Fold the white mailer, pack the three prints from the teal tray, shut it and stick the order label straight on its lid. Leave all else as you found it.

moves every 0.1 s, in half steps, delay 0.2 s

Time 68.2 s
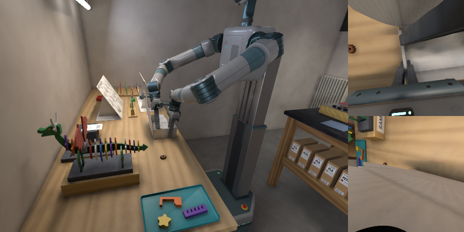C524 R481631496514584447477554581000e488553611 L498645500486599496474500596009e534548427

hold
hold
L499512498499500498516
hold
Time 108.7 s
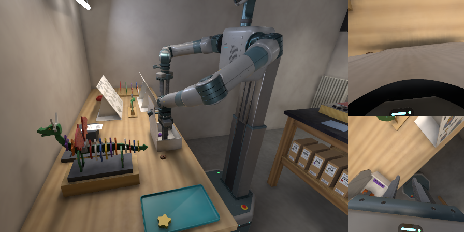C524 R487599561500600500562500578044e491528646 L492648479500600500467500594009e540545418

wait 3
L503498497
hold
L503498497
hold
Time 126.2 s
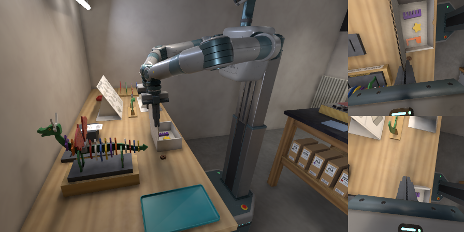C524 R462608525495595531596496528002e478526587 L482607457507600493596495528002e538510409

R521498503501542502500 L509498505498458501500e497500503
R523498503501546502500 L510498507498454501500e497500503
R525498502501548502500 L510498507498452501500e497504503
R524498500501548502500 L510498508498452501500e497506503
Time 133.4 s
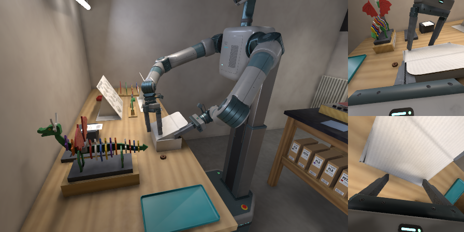C524 R477631481514596474559471425120e485545579 L506627469415545474473503596002e561563409

hold
L524488509e520514495
L560472521e556542492
L585466508e601554472
L582472467501500502500e619526444
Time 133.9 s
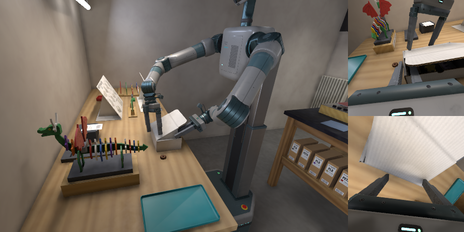C524 R477631481514596474559471425120e484545579 L506627470414545474473504596022e561564410

R503502501505500502500 L564480442503500497500
R502506499515498504500 L547482453508498483500
R504512498523496507500 L535482484514498472504
R505518502528496509500 L529484511515496465500
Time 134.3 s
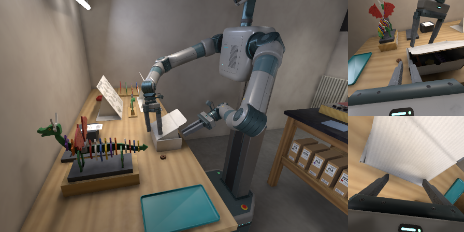C524 R477630481514596475559471425120e484545579 L519623467415546474473503596022e578569403

R506518504526498508500 L526490534516496462514e467482504
L523498560513498461500e443498528
R502508504509500505500 L515504581512498459518e424512550
L508512600512500459500e417524569
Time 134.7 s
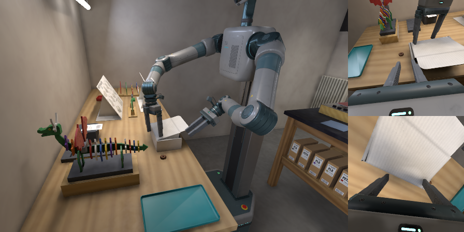C524 R477632481512599487561483423120e485542570 L524620466425562477472500596040e580564398

L500516607510500460528e416528580
L491524612510500465500e419528587
L485530612509500467531e427528590
L479534613510500469500e434526592
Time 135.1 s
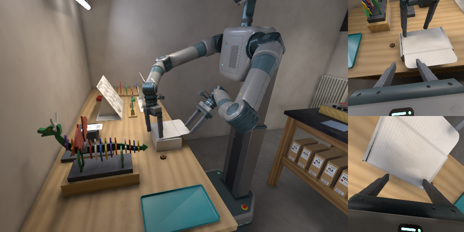C524 R477632481511599490562486423120e486542568 L526622481441579482471500596085e567567408

L479544593511500466500e453518570
L487558559511500462500e477508532
R503502501501500502500 L494570525512500464500e499502503
L495572504511500471500
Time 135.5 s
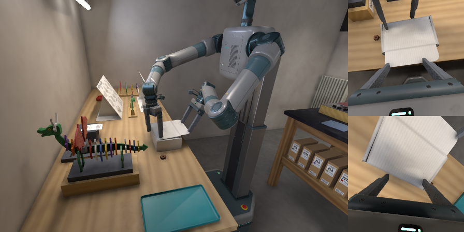C524 R477633481510599490562486423120e486542568 L523628499458590487471500596116e555572424

R504500500500500500500 L495566498510502478500
R503500501 L495560498507500481500
R503500501498500501500 L489546496506500484500
R503498501497500499500 L487530495506500489500
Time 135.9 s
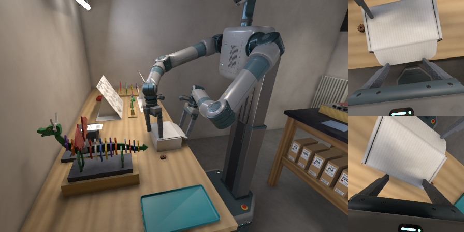C524 R477633481510599490562486423120e486542568 L521639502475597492471501596116e555573425

R503498501496502500500 L482516495
R503496501492502497500 L477500493
R504492500489502496500 L475484494503502501500
R507490501487502495500 L474472492
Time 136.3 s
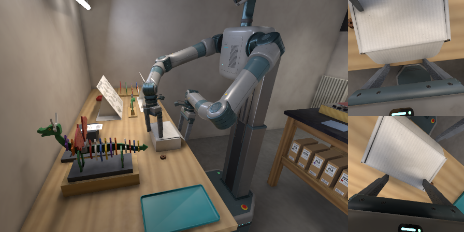C524 R477633481510599489562485423121e486542569 L519645501484598494470501596116e555573424

R509490500484502494500 L475462494
R508490499483502492500 L480454496500500500500
R507490497481502491500 L483446497501500497500e476466491
R507488497479502492500 L488440497
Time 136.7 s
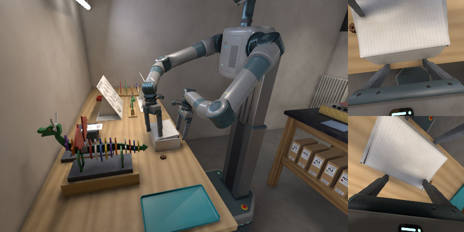C524 R476632481511598482561479424121e485543574 L516642500485599495471500596116e554571423

R507488497481504493500 L487438495501502497500
R508490499484502494500 L485442496
R506492499489502494500 L480452494
R506496499494502496500 L474468492
